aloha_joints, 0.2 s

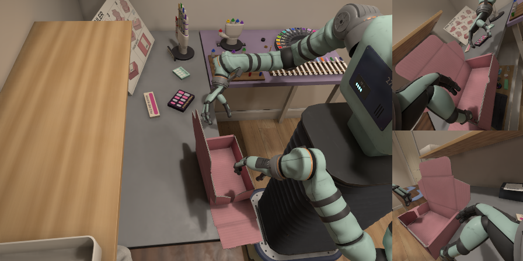R joints 14 34 -9 101 102 -76 34, 434 -163 105, -29 72 -63, 94 33 -5, 63, tips 12 1 105, 18 77 105, 4 77 105. L joints 21 31 -37 130 48 -94 59, 383 73 116, 6 -10 -99, -87 49 -10, 45, tips 12 -10 105, 18 -68 105, 4 -68 105. Torso joints 281. Base. Camera 625 476 837, -11 -62 -77, -99 11 5
[0.369, 0.542, -0.640, 2.278, 0.844, -1.647, 1.023, 0.56, 0.012, -0.010, 0.105, 0.018, -0.068, 0.105, 0.004, -0.068, 0.105, 0.246, 0.597, -0.155, 1.764, 1.782, -1.326, 0.587, 0.78, 0.012, 0.001, 0.105, 0.018, 0.077, 0.105, 0.004, 0.077, 0.105, 0.281, 0.000, 0.000, 0.000]

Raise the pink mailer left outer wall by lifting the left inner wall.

[0.355, 0.549, -0.627, 2.282, 0.840, -1.635, 1.028, 0.56, 0.013, -0.010, 0.105, 0.018, -0.069, 0.105, 0.004, -0.068, 0.105, 0.250, 0.599, -0.162, 1.776, 1.769, -1.328, 0.592, 0.78, 0.013, 0.001, 0.105, 0.017, 0.077, 0.105, 0.004, 0.077, 0.105, 0.281, 0.000, 0.000, 0.000]
